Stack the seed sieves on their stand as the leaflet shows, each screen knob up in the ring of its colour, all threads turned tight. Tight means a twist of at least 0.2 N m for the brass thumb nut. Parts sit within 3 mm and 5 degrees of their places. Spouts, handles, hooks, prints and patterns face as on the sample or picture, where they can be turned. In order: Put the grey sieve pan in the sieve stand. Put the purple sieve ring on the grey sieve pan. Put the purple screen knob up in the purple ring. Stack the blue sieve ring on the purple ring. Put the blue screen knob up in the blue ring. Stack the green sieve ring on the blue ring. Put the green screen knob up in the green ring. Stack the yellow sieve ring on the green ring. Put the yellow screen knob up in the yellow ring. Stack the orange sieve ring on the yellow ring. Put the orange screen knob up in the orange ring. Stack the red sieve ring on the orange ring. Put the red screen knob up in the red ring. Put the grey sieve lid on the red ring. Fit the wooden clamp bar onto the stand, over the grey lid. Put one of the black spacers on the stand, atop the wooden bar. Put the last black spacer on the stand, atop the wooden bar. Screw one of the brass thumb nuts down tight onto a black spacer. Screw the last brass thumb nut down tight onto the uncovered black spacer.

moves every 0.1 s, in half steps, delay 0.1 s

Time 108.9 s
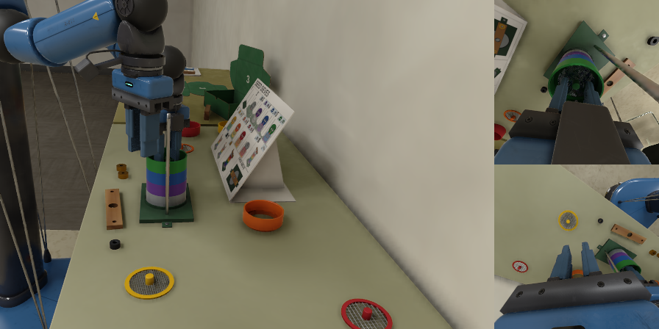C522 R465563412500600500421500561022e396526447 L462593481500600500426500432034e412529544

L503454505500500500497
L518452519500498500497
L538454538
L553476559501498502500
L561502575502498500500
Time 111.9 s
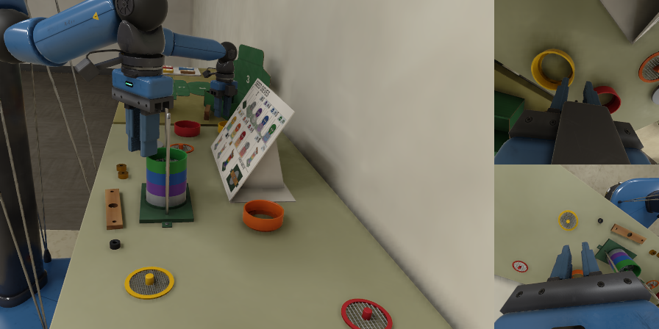C522 R465563412500600500421500561022e396526447 L488609625499600499427499432031e423528585

L501514504
L500506500
hold
hold
hold
L502520500500502498500
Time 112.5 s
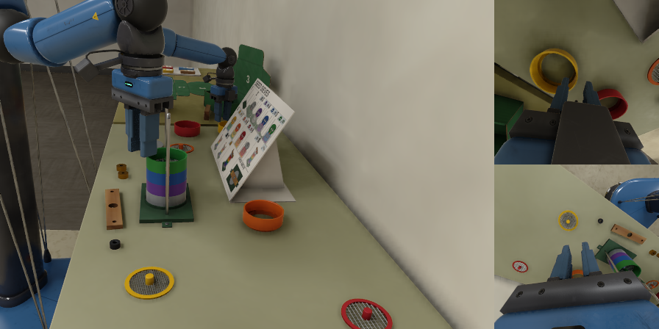C522 R465563412500600500421500561022e396526447 L488611626500600500427500432031e423527586

L502540499
L500542500
L500534500500500500469
L500524500
L500514500
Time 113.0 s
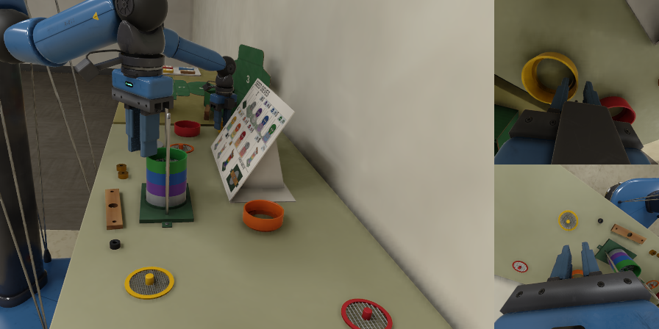C522 R465563412500600500421500561022e396526447 L488620626500600500426500433031e428525588

hold
hold
hold
hold
hold
L500480500
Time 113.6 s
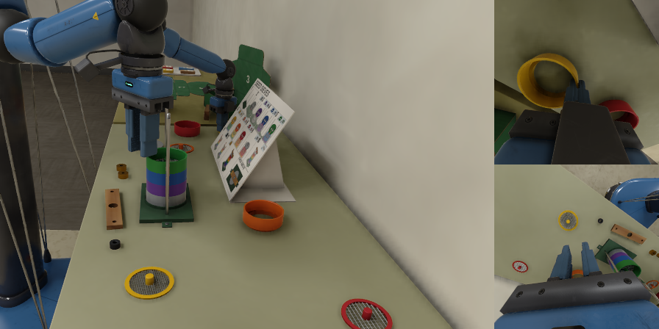C522 R465563412500600500421500561022e396526447 L488621626500600500426500433004e428525588

L500460500
L496440493
L490426481500502500500
L479422462
L469428443500504500500
